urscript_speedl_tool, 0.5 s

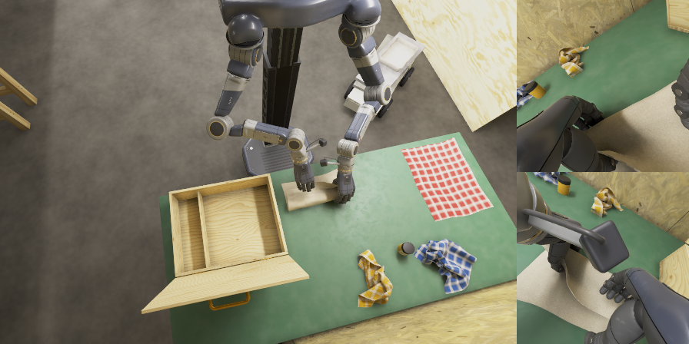R 214 1143 448, 16 98 14, 23 10 -97, 60, tips 15 9 125, 21 85 126, 4 85 126, -13 85 122, -27 86 109. L 339 1190 392, -13 99 -6, -23 3 97, 40, tips 15 -19 124, 21 -74 126, 4 -74 125, -12 -75 122, -28 -77 109. Base. Camera 2060, 0 92 39, 100 0 0

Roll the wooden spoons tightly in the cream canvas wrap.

speedl(in_tool([-0.026, 0.050, -0.021, -0.10, -0.03, -0.02]), a=5) # right
rq_move(115) # right
set_thumb([0.000, 0.014, -0.002]) # right
set_index([0.000, -0.006, -0.001]) # right
set_middle([0.000, -0.003, -0.002]) # right
set_ring([0.000, 0.000, 0.000]) # right
set_little([0.000, 0.000, 0.000]) # right
speedl(in_tool([0.000, 0.000, 0.000, 0.00, 0.00, 0.00]), a=5) # left
rq_move(149) # left
set_thumb([0.000, 0.000, 0.000]) # left
set_index([0.000, 0.000, 0.000]) # left
set_middle([0.000, 0.000, 0.000]) # left
set_ring([0.000, 0.000, 0.000]) # left
set_little([0.000, 0.000, 0.000]) # left
set_base([0.000, 0.000, 0.000])
